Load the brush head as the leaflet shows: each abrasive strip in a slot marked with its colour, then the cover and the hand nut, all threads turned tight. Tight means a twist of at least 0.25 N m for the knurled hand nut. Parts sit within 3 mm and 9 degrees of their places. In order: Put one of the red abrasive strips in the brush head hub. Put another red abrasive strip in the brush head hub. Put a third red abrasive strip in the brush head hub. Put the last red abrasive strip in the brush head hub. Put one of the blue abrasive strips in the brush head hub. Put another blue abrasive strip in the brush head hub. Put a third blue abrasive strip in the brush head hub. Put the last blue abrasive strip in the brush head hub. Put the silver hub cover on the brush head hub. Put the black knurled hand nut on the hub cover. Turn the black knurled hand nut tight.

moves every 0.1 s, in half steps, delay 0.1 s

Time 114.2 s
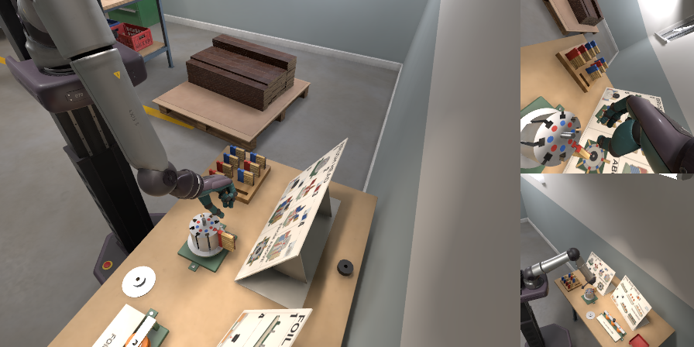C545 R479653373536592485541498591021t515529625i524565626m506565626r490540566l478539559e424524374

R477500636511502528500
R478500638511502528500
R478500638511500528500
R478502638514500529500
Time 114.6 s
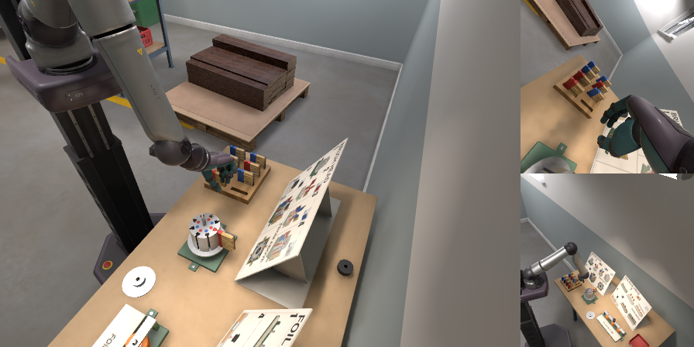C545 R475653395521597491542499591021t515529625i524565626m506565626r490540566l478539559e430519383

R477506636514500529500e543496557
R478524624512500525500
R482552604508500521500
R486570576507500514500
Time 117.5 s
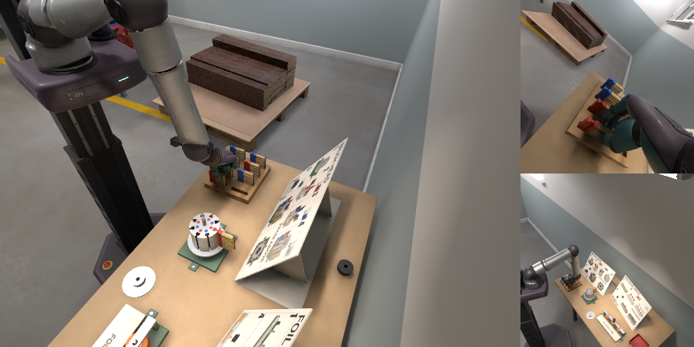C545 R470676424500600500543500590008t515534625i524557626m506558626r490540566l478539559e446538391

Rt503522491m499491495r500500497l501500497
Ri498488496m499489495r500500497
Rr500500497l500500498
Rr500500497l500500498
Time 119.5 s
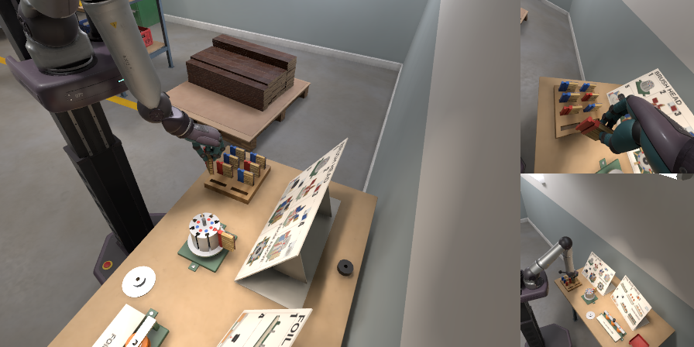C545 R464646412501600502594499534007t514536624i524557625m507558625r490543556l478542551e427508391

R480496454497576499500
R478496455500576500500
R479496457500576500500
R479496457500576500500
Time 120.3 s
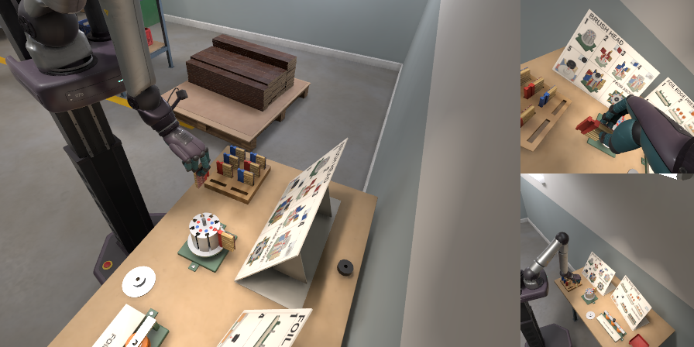C545 R458645396502600500584499445007t515536624i525557626m507558625r490543556l478542551e435506405

R480496459500576500500
R480496459500576500500
R482496460500576500500
R482496460500576500500
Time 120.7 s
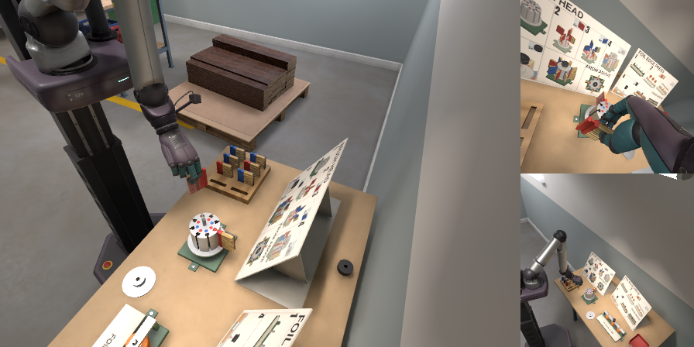C545 R455644389501600500553499415007t515536624i525557626m507558625r490543556l478542551e438505412

R482496460500576500500
R482496460498576501500
R482498460497576499500
R482498460499576498500
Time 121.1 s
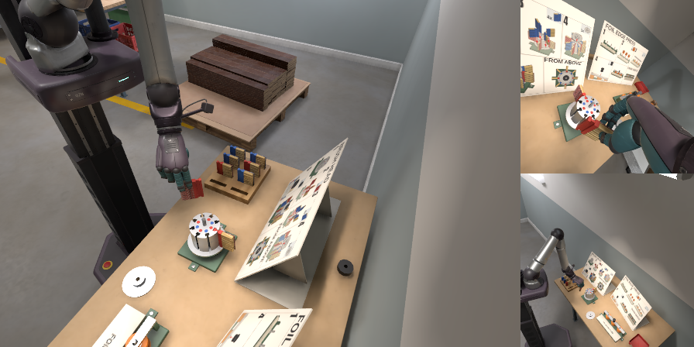C545 R452644383501600499517499402007t515536624i525557626m507558625r490543556l478542551e440505419

R482498460500576500500
R483500461500572500500
R483506466500566500500
R485516474500550500500
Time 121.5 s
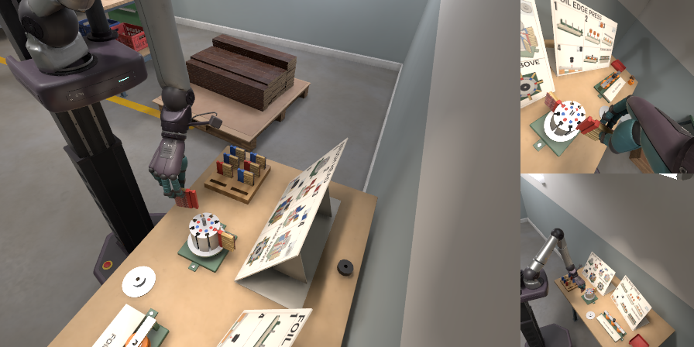C545 R450644376500600498475498403007t515536624i525557626m507558625r490543556l478542551e441507420

R488526484500532500500
R494528492500516500500
R495520498
hold
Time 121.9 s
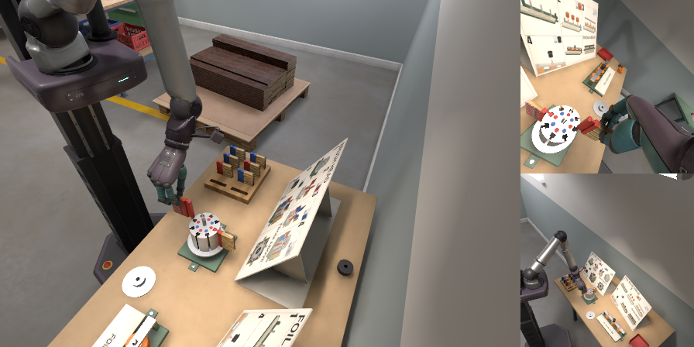C545 R449648373500600498458498409007t515536624i525557626m507558625r490543556l478542551e443511414

hold
hold
R497500499
R500502500500502500500
R502506504502504499500
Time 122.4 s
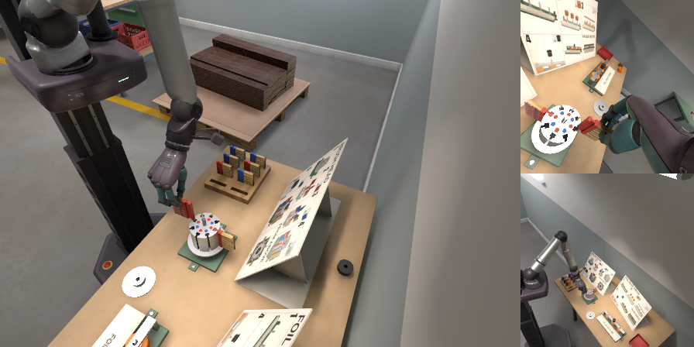C545 R449649373500600498458498409007t515536624i525557626m507558625r490543556l478542551e443512414

R502510504
R499512503500504500500
R498514501
R498514501
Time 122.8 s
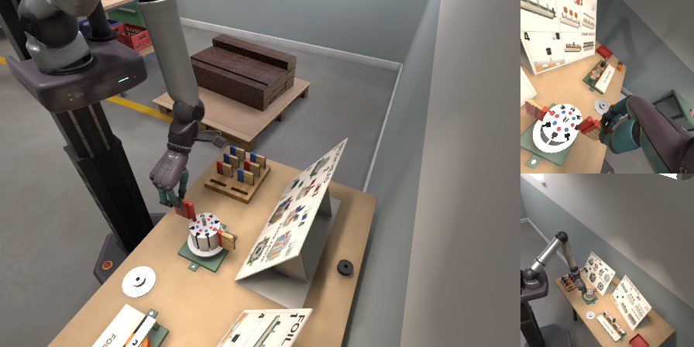C545 R449650374500600498456498410007t515536624i525557626m507558625r490543556l478542551e444513413

R497514499
R497510499
hold
hold
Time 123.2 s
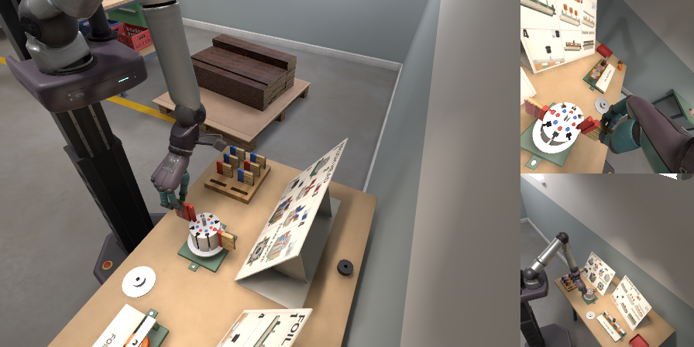C545 R449653374500600498455498411007t515536624i525557626m507558625r490543556l478542551e446515413

hold
R496502502
R496510500
R496522500
R497540499
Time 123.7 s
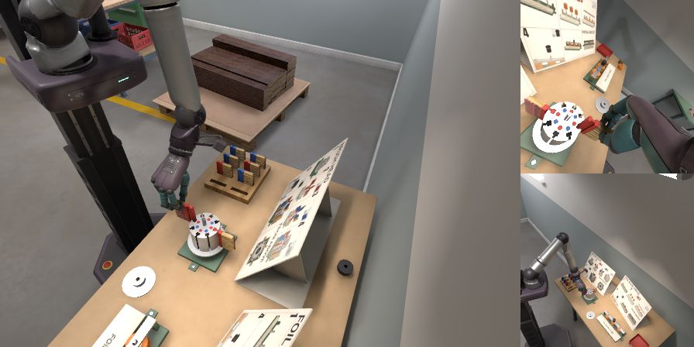C545 R449654374500600498455498411007t515536624i525557626m507558625r490543556l478542551e446516413

R498554501
R498560501
R496556502
R496544500
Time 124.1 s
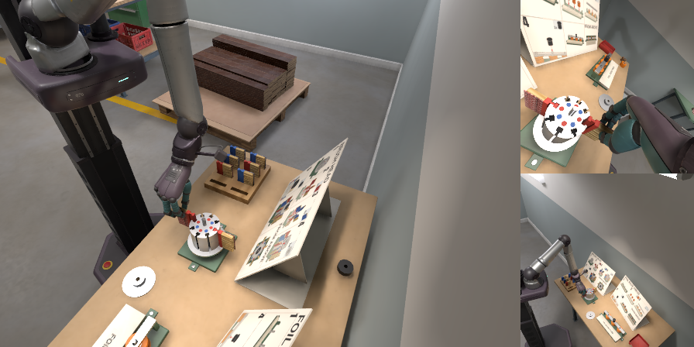C545 R449664374500600498455498411007t515536624i525557626m507558625r490543556l478542551e451526413

R496532500t503516495i498491497m499492497
R496520500t501506499i499497499m500497499
R496512500t500499500i500501500m500501500
Rt500497500i500503500m500503500
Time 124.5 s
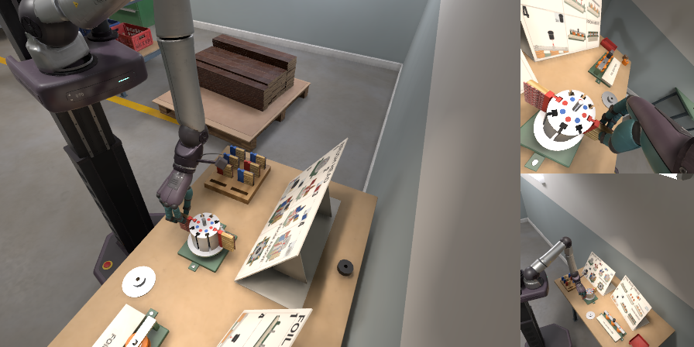C545 R449668374500600498455498411009t515535625i525558626m507558626r490543556l478542551e453530413

Rt500495500i500505500m500505500
Rt500494499i500508499m500507499r500498504l501498503
Ri499505500m500505500r500499503l500499503
Rt500498500m500502500r500498507l500499504
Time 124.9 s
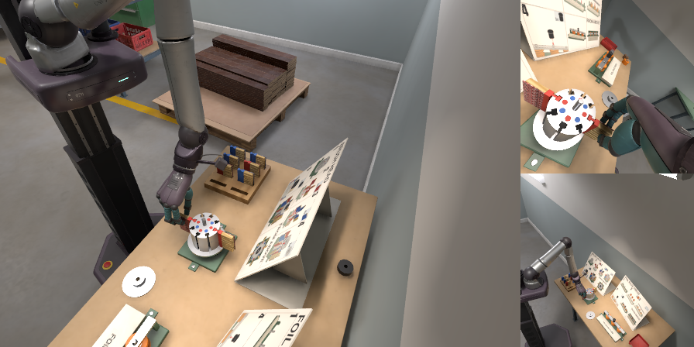C545 R449668374500600498455498411021t515529624i524565625m507565625r490542559l478541553e453530413

Rr500500504l500499502
R497490499r500499503l501497504
R497474499r500500502l501498503
R499446507r500500502l501499503
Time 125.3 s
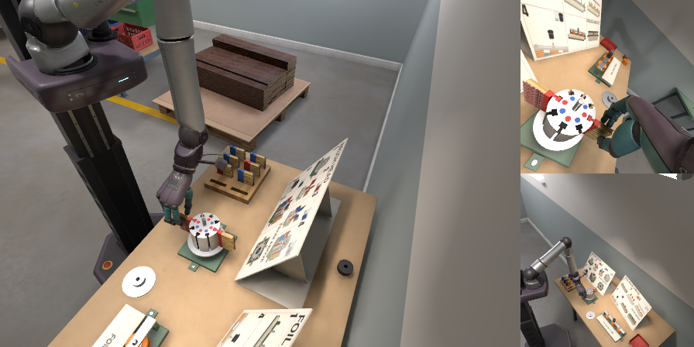C545 R449668374500600498455498411022t515528625i524565626m507565625r490541563l478539556e453530413

R502416521501500497500r500500502e466420517
R509410549498500492500r500500502
R519428584496498487500l500501501
R527460614492498484500r500499501
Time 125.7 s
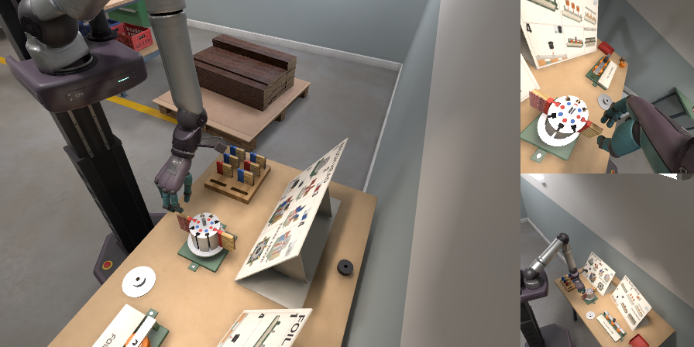C545 R450655378502600497455499411022t515528625i524565626m507565625r490541565l479539559e449519415

R531484632490498480500
R531496636490500480500
R532502638491498478500e511508608
R531504636492498479500e507512606
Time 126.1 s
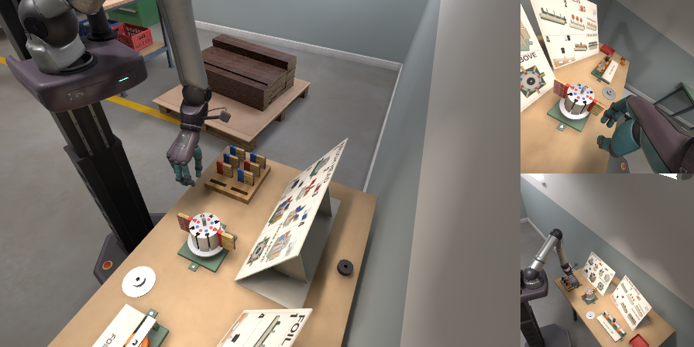C545 R456652399513599492456499410022t515528625i524565626m507565625r490540566l479539559e449515430

R530504639492498479500e503516606
R532506638492500479500e500520600
R534510637491498478500
R538530619492498479500
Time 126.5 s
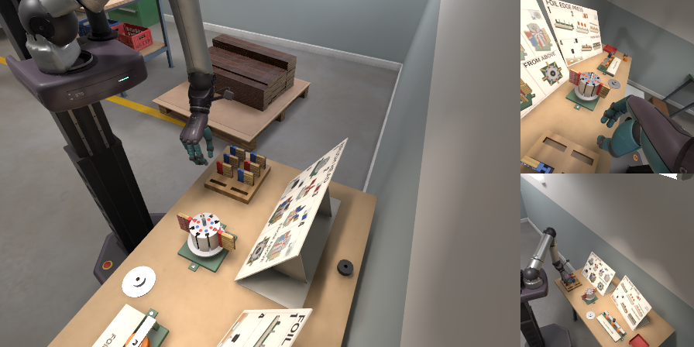C545 R463653425526596487457500410022t515528625i524565626m507565625r490540566l479539559e449518452

R542560591494498483500
R540576554
R533572522
R520550504
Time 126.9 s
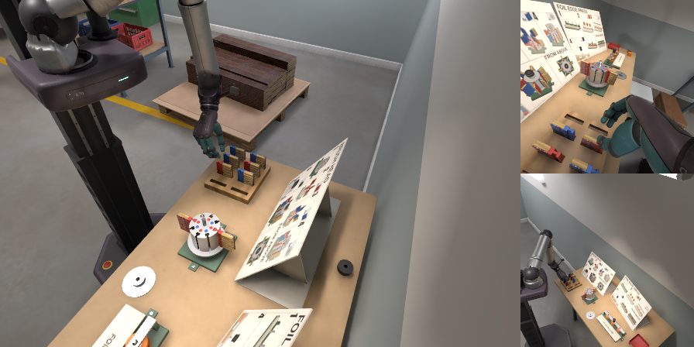C545 R469662437533593484457500410022t515528625i524565626m507565625r490540566l479539559e451527460

R510526497
hold
hold
hold
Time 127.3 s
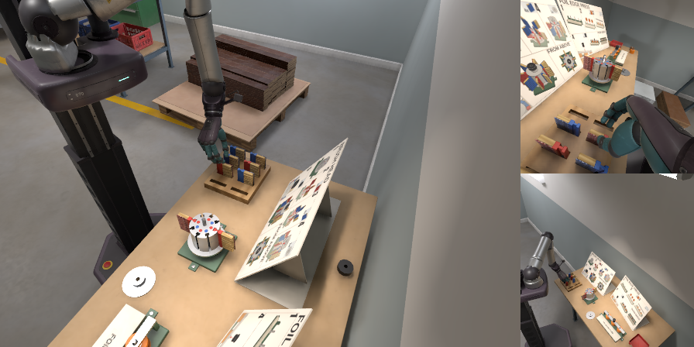C545 R472667437533593485457500410022t515528625i524565626m507565625r490540566l479539559e454534461

R499508498499500498500
R503520496
R508534494
R513542494t500506500i500494500m500495500e511546508
R512542492
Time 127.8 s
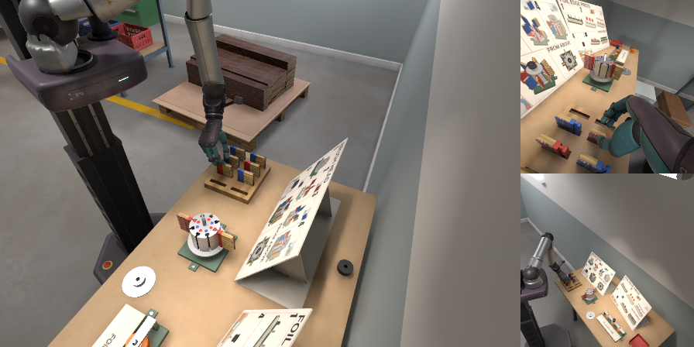C545 R472670436534593484457500410022t515528625i524565626m507565625r490540566l479539559e455536462

R510534493i500494500m500495500
R506520495t500505500i500494500m500494500
R501510497t500505500i500494500m500495500
Rt500500499i500498500m500497500
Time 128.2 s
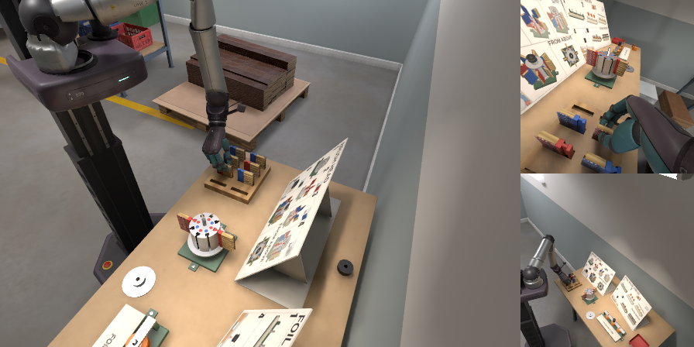C545 R475676435534593484457500410010t515534625i524559626m507559626r490540566l479539559e456543462

Rt500509497i499496498m499497498r500500499
Rt501518493i498492496m499494496r500500497l500500497
Rt502524491i498489495m499491495
Rr500500497l501500497
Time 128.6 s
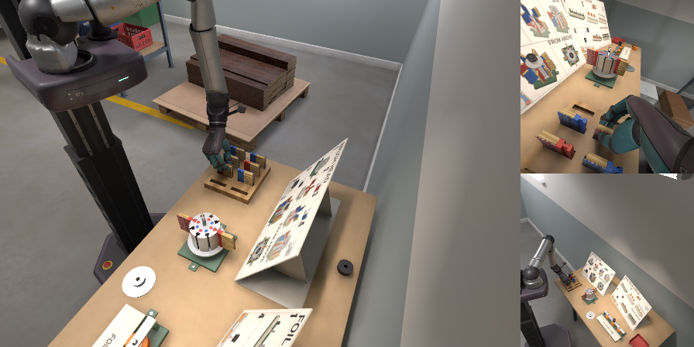C545 R475676435534593484457500410008t515535624i524557626m506557625r490540565l479539559e456543462

Rr500500497l501501498
Rt502521492l501501498
Rr500500497l500500498
R497490499r500500497l500500498
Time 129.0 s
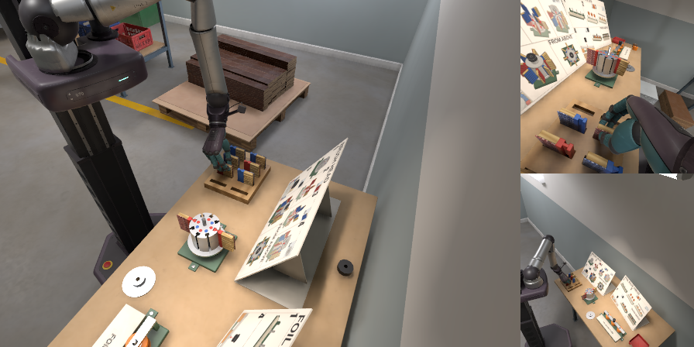C545 R475676435534593484457500410007t515535624i525557625m506557625r490540561l479540555e456543462

R497474499
R497442499r500501498l500501498
R497408499
R496382491499494498500
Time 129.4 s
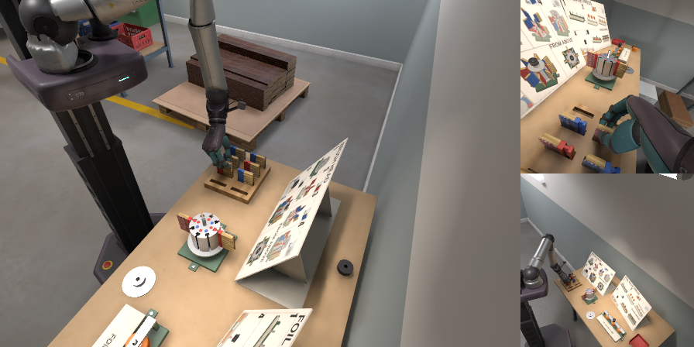C545 R475669435534593484457500410007t515535624i525557625m506557625r490540558l479541552e455536461

R495370480499484498500r499501499l500501499e453378481
R496382460497466499500e446384486
R495408436498448501500e449406491
R494440420498436501500t503521492r500501499l500500499e462436496
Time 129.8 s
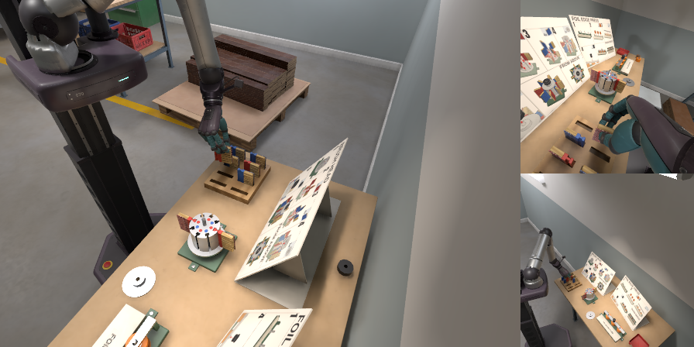C545 R475651431536592488468500405007t515535624i525556625m506557625r490541557l478542552e449521458

R494466419498434501500e479464494
R491482422498436501500e497484475
R489490423498438501500e510494430
R492494424498438501500e518496373
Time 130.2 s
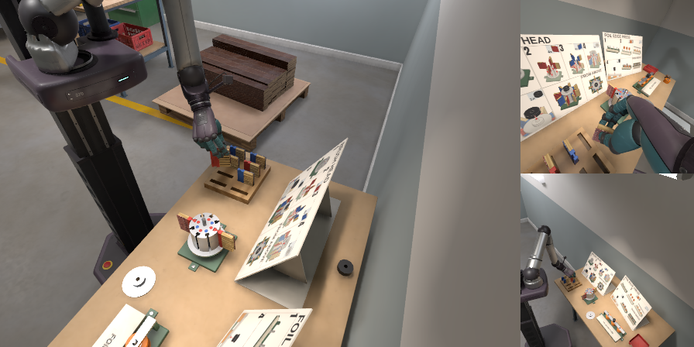C545 R475645417538593502509499400007t515535624i525556625m506557625r490542556l478542551e445512453

R493496421500434500500e510496326
R497496417501430497500e497496312
R498494414501426497500
R497492412501424497500
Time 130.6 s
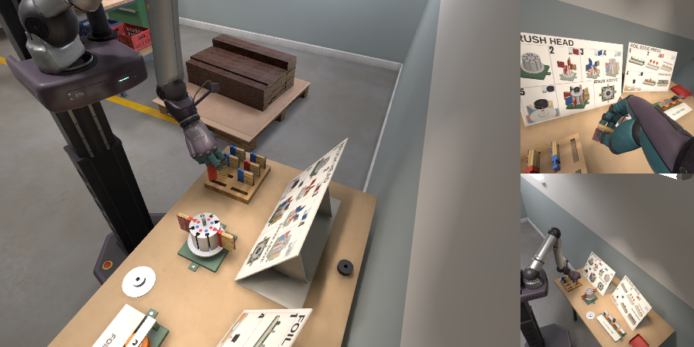C545 R474645405534593514541498409007t515535624i525556625m506557625r490542556l478542551e447511433

R495492413501424497500
R496492411500424496500
R495496413498428496500
R496502419498434496500e440514387
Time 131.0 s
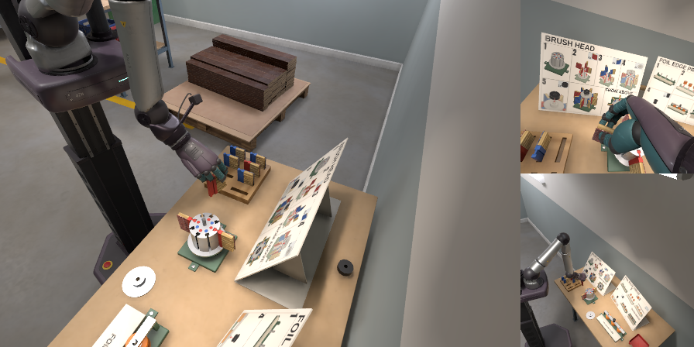C545 R474644392526593527575498434007t515535624i525556625m506557625r490542556l478542551e439511406

R495514440499452498500e465524419
R496528464500470500500e487534446
R497528484
hold
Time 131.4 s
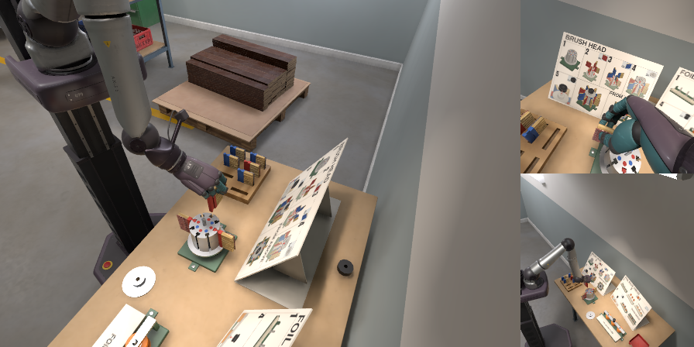C545 R473648383518593533590498457007t515535624i525556625m506557625r490542556l478542551e433515389

hold
R498500501499500498500
hold
hold
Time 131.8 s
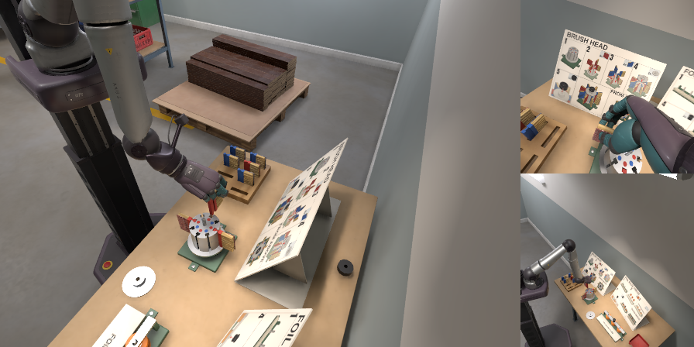C545 R474648382518593533590497457007t515535624i525556625m506557625r490542556l478542551e433516388

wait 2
R497500499501502502500
R499504498499504503500
R500506500500506504500
R500508500
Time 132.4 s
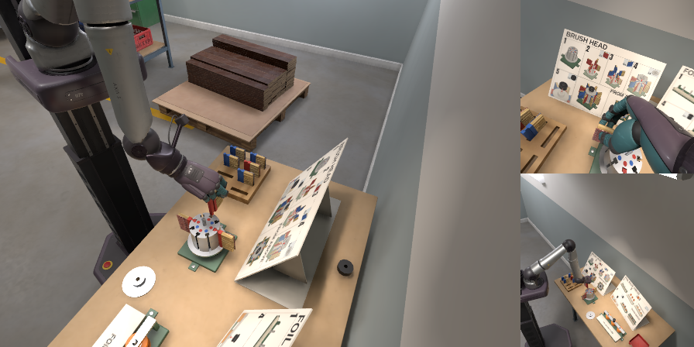C545 R474649382518593533590498456007t515535624i525556625m506557625r490542556l478542551e433516389

R498510501499504503500
R498512501t504522492i497489496r500501499
R497512499
R497514499
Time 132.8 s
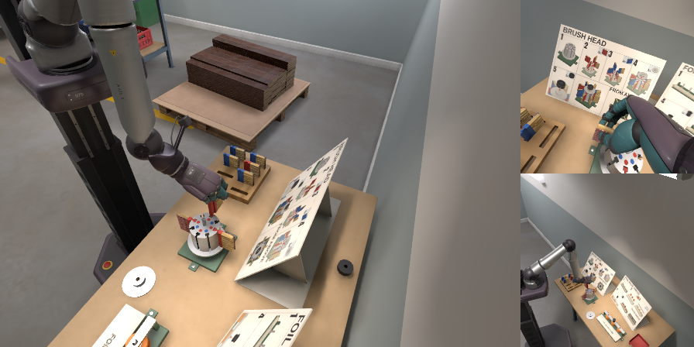C545 R474651382517593532589499454007t515535624i524556625m506557625r490542556l478542551e434517389

R497514499
hold
hold
hold
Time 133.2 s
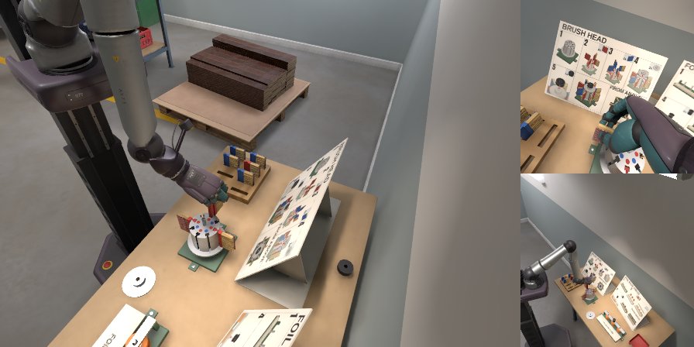C545 R474653382517593532589499454007t516536624i524557626m506557625r490543556l478542551e436520389

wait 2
R496510502
R496522502
R498542501
R497554499
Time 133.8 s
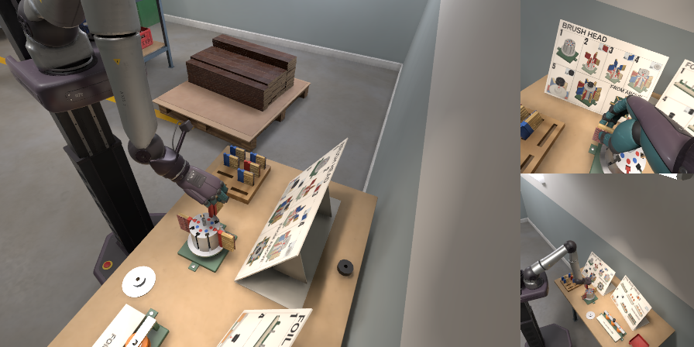C545 R474655382517593532589499454007t516536624i524557626m506557625r490543556l478542551e437523388

R497558499
R496556500
R498544501
R496534502t502516495i498491497m500493497
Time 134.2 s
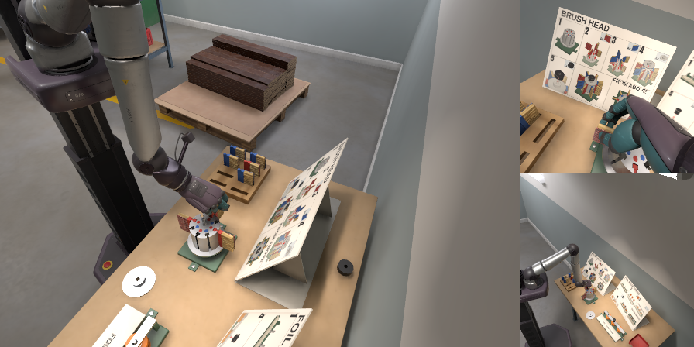C545 R474665382517593532589499454007t516536624i524557626m506557625r490543556l478542551e440532385

R498520501t501505498i499497499m500497499
Rt500499500i500501500m500501500
R498504501t500497500i500504500m500503500
Rt501496500i500505500m500505500
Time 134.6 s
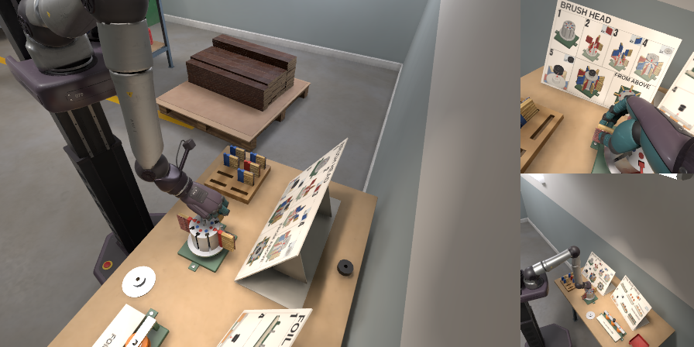C545 R474668382517593532589499454009t515534624i524558626m507558625r490543556l478542551e440534385

Rt500494500i500508500m500507500r500498504l500499504
Rt500496500i500505500m500505500r500499503l500499503
Rr500498507l501498506
Rr500499504l501499503
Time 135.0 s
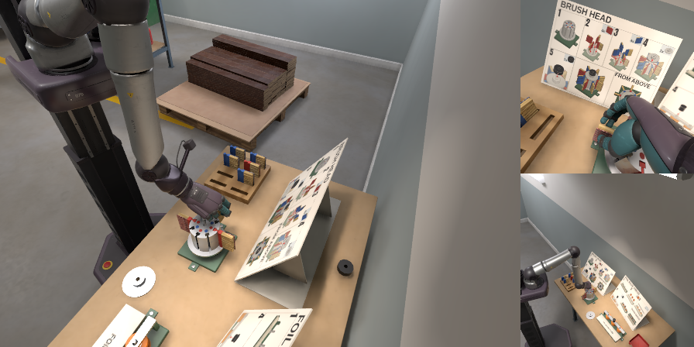C545 R474668382517593532589499454021t515529624i524565626m507565625r490541558l478541553e441535385

R498490501
R498476501r500500502l500500502e498478510
R498450505498496501500r500500502e494452521
R501420515492490502500r500500502
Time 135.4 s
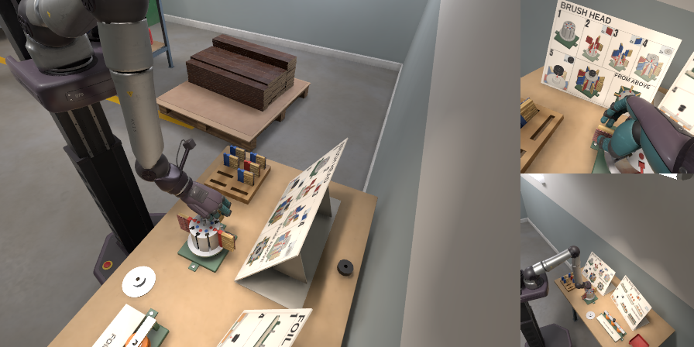C545 R474667382517593532589499454022t515528624i524565626m507565625r490540563l478540557e440534385

R508412534483478502500r500500502l500500502
R512426556473464500500r500500502
R515454573466452499500
R517476581461446497500l501500501
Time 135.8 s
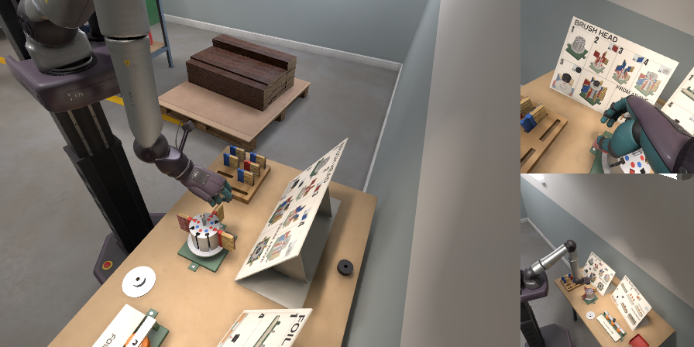C545 R475655386514596526593496463022t515528624i524565626m507565625r490540565l478539559e440521393

R516492583459442493500
R516498583460442491500
R514502582462442490500
R514504582465440488500
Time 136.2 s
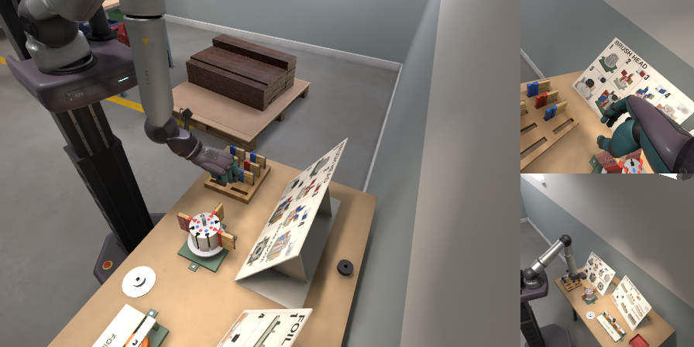C545 R478652399512599507599489496022t515528624i524565626m507565625r490540566l479539560e445518407

R514504582466440490500e531514581
R514504584468438489500e526514581
R514504584468438489500
R513504585468438489500
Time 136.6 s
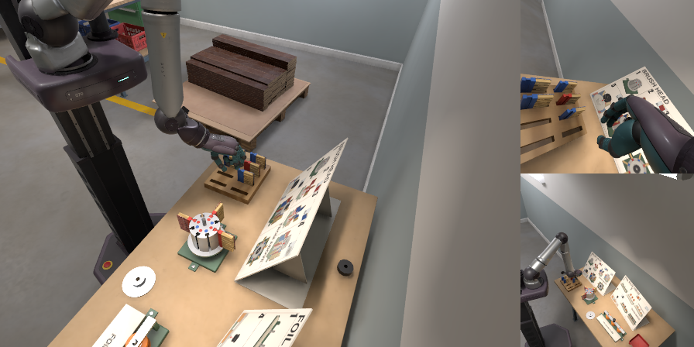C545 R481653414519598491592486537022t515528624i524565626m507565625r490540566l479539560e451521424

R514504587468438489500
R516502588469438491500
R519508589469438491500
R521516588470438488500
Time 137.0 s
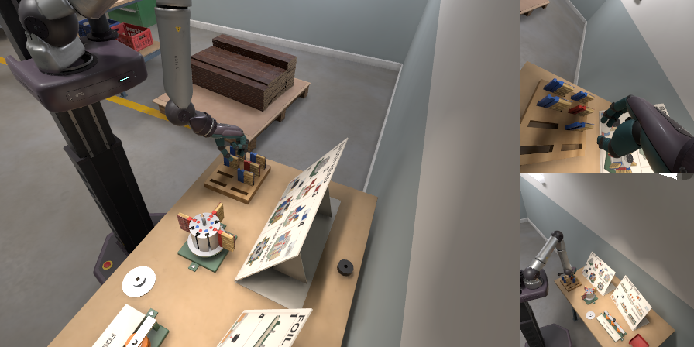C545 R484654428529594482572491569022t515528624i524565626m507565625r490540566l479539560e453522437

R528536575471444487500
R539562552479454488500e525568555
R542572526485468492500
R535566507
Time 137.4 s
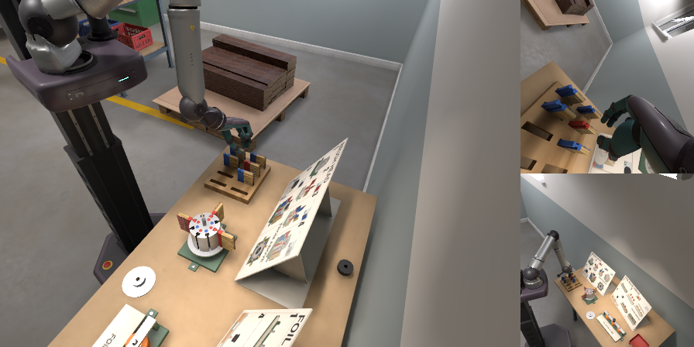C545 R489659439540589479549498587022t515528624i524565626m507565625r490540566l479539560e455527445

R521544498
hold
R501508497
hold
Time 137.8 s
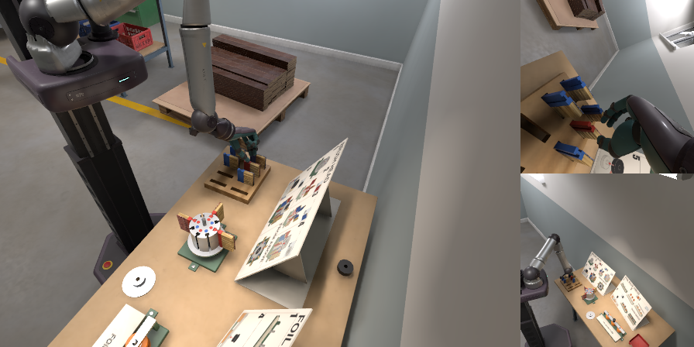C545 R494668440544587479543501590022t515528624i524565626m507565625r490540566l479539560e458536447

hold
hold
R501506497
R505514496501500497500
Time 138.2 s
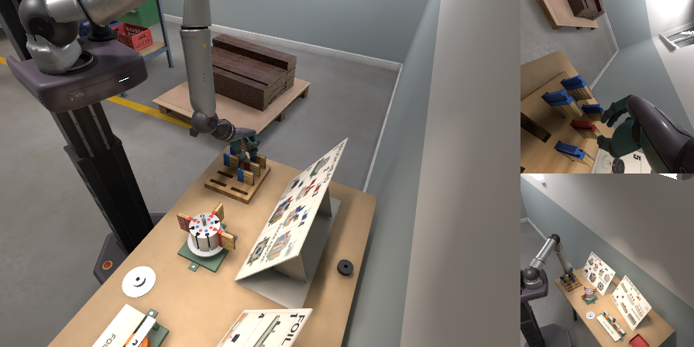C545 R495668440544587479543500590022t515528624i524565626m507565625r490540566l479539560e458537447

R512528492
R517536489t500505500i500494500m500495500
R518538491
R514530493t500505500i500494500m500495500
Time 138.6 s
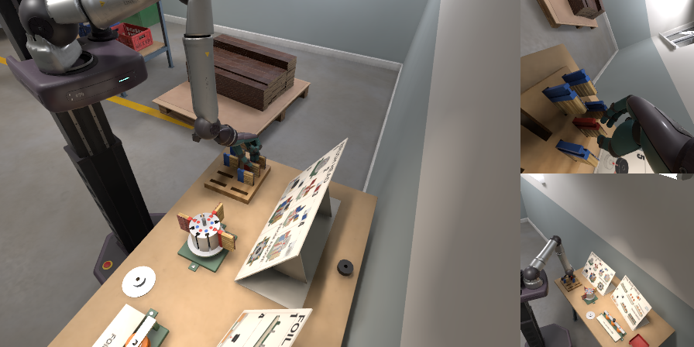C545 R497673438544587479543500590018t515530624i524563626m507563625r490540566l479539560e459541445

R507518496t500505500i500493500m500495500
Rt500504500i500494500m500495500
Rt499500500i500498499m500495500
Rt500505498i499496498m499498499
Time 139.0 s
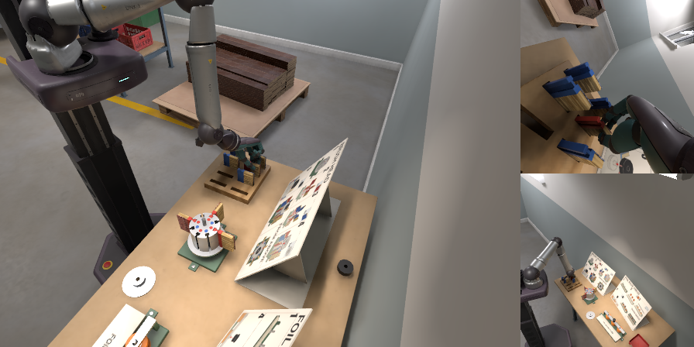C545 R499676438545587479543500590009t515533625i524557627m507558626r490540566l479539560e460545444

Rt501514495i498493497m499496497r500500498l500500498
Rt503522492i498489497m499493496r500500497
Rt503523492i498488496m500491496l501500497
Rm500491496r500500497l501500497
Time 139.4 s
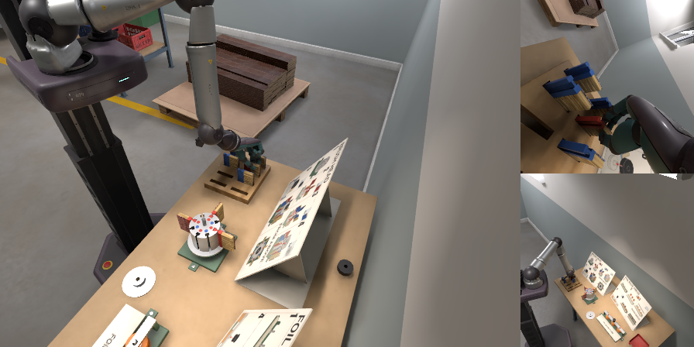C545 R499676438545587479543500590007t515535624i524556626m506557625r490540564l479539558e460545444

Ri497488495r500500497
Rl500500498
R496490500r500500497l500500498
R496474500
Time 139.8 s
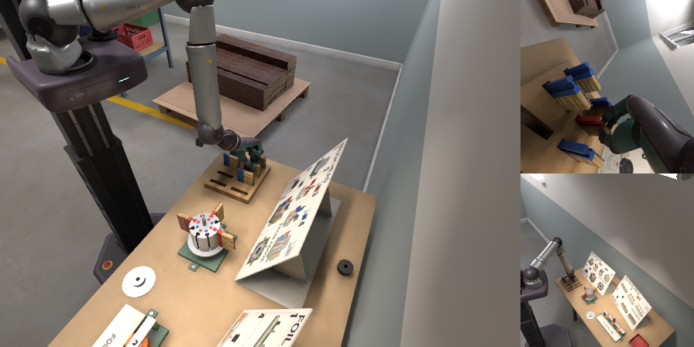C545 R499676438545587479543500590007t515535624i524557626m507557625r490540561l479540555e460545444

R497442499t503521492r500501497l500501498
R497408499
R496380495500502500500r500501498l500501498e464388509
R492366488500506500500
